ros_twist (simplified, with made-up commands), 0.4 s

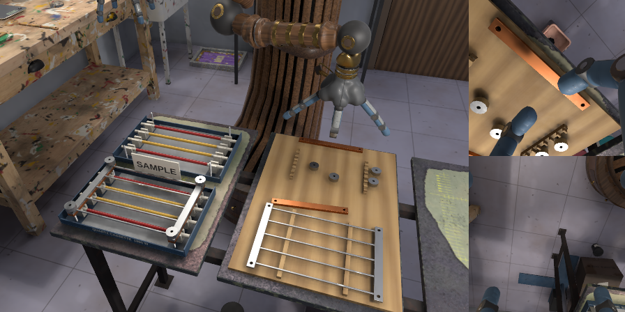R 462 -353 236, 0 0 -100, 0 100 0, 195, tips 0 -110 179, 109 0 179, 0 109 179, -109 0 179. L 258 529 77, 0 0 -100, -83 -56 0, 40, tips 0 30 163, 146 0 157, 0 -30 163, -145 0 158. Camera 1049 1027 730, -48 -59 -65, -77 63 -1

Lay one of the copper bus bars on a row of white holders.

right_twist: {linear: {x: 0.000, y: 0.000, z: 0.000}, angular: {x: 0.00, y: 0.00, z: 0.00}}
right_gripper: {position: 0.195}
right_thumb: {thumb_x: 0.000, thumb_y: 0.000, thumb_z: 0.000}
right_index: {index_x: 0.000, index_y: 0.000, index_z: 0.000}
right_middle: {middle_x: 0.000, middle_y: 0.000, middle_z: 0.000}
right_ring: {ring_x: 0.000, ring_y: 0.000, ring_z: 0.000}
left_twist: {linear: {x: 0.001, y: 0.000, z: -0.086}, angular: {x: 0.02, y: -0.01, z: 0.00}}
left_gripper: {position: 0.026}
left_thumb: {thumb_x: 0.000, thumb_y: -0.008, thumb_z: -0.002}
left_index: {index_x: -0.003, index_y: 0.000, index_z: 0.002}
left_middle: {middle_x: 0.000, middle_y: 0.013, middle_z: -0.003}
left_ring: {ring_x: 0.003, ring_y: 0.000, ring_z: 0.002}
